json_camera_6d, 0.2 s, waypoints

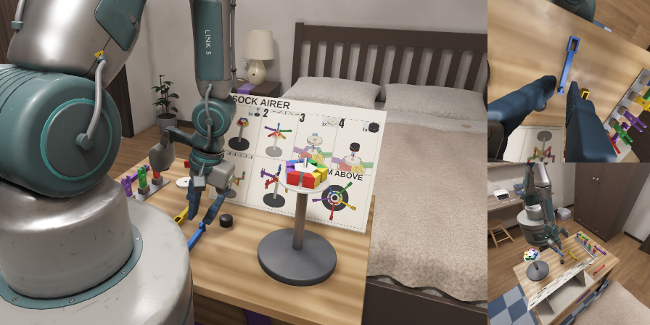R -108 114 819, -22 84 50, -92 -35 20, 23. Camera 543, 1 -90 -44
{"arm": {"position": [-0.108, 0.114, 0.819], "rotation": [-0.340, 0.414, -0.844, -0.915, -0.351, 0.196], "gripper": 0.023}}

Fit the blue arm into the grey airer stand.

{"arm": {"position": [-0.108, 0.133, 0.827], "rotation": [-0.339, 0.418, -0.843, -0.917, -0.348, 0.197], "gripper": 0.023}}
